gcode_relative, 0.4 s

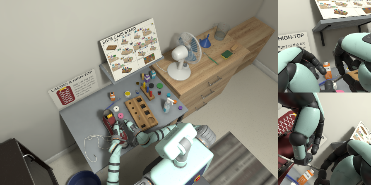R 523 8 134, 75 -2 -66, 66 2 75, 0, tips 15 31 90, 16 44 91, 6 37 57. L 524 38 136, 30 -71 -63, -87 8 -50, 7, tips 15 -25 90, 15 -53 92, 5 -37 62. Base. Camera -18 365 1505, 42 -36 -83, -62 -78 3

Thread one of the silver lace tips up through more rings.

T2 G91 G1 X1.4 Y-12.7 Z-7.3 A-1.2 B-0.3 C-0.9 S6.9
